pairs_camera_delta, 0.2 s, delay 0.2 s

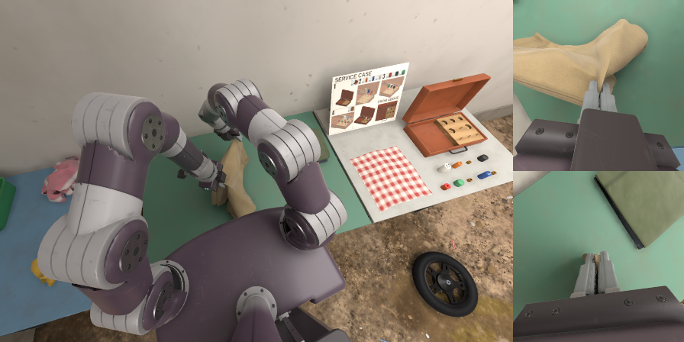R -81 -146 891, 34 24 91, 93 4 -36, 8. L -134 47 764, 17 33 93, -18 94 -30, 6. Base. Camera 912, 0 -46 -89

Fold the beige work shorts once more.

R: position x=-33 y=+11 z=+12 rotation rx=+0.4 ry=-1.5 rz=-0.2 grip=-1 | L: position x=-31 y=+14 z=+12 rotation rx=+0.0 ry=-0.2 rz=-0.6 grip=-1 | base forward=+0 left=+0 turn_left=+0.0
